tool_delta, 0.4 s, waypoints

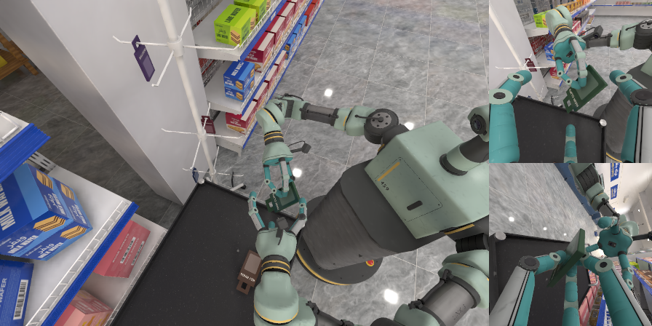R 108 601 247, 14 30 -94, -77 -57 -30, 5, tips 0 -16 147, 6 5 145, -6 5 146. L 78 574 189, 11 39 92, 90 -44 8, 130, tips 0 73 146, 63 -37 147, -63 -36 146. Camera 1678, -1 87 50, 100 1 0

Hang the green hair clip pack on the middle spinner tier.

R479512489508489482495t500512494i489493493m512492492 L465484455522491502501t500500500i500500500m500500500
